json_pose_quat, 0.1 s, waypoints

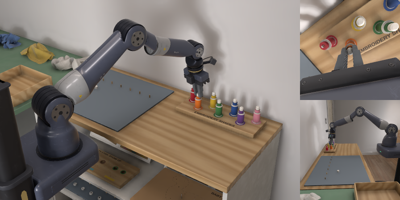R 703 -191 94, 17 -5 -98, -28 -96 0, 15. Base. Camera -700 -991 1009, 69 52 -51, 59 -80 -3
{"arm": {"position": [0.703, -0.191, 0.094], "rotation": [0.013, 0.986, -0.139, 0.088], "gripper": 0.015}, "base": [0.000, 0.000, 0.000]}

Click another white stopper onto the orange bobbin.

{"arm": {"position": [0.703, -0.191, 0.096], "rotation": [0.013, 0.987, -0.136, 0.089], "gripper": 0.026}}
